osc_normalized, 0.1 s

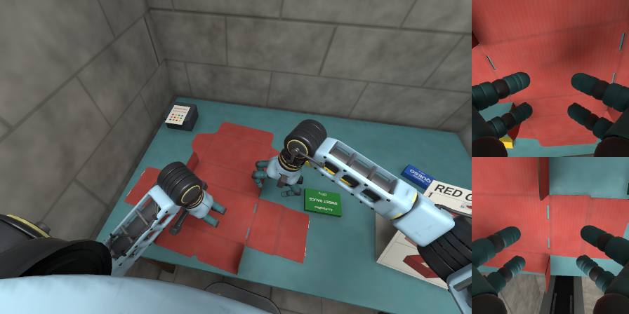R 438 9 968, 1 17 -98, -2 -98 -17, 57, tips 19 -36 119, 19 37 119, -19 37 119, -19 -36 119. L 318 183 928, 15 -3 -99, 19 98 0, 36, tips 19 26 111, 19 -26 111, -19 -27 111, -19 26 111. Base. Head 17 54. Camera 123 23 1512, 56 18 -81, 30 -95 0

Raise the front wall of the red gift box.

[0.004, -0.016, -0.002, 0.005, 0.001, 0.000, -0.03, 0.000, 0.000, 0.000, 0.000, 0.000, 0.000, 0.000, 0.000, 0.000, 0.000, 0.000, 0.000, 0.003, -0.015, 0.002, 0.007, 0.002, -0.003, 0.36, 0.000, 0.000, 0.000, 0.000, 0.000, 0.000, 0.000, 0.000, 0.000, 0.000, 0.000, 0.000, -0.018, 0.048, 0.022, 0.000, 0.000]
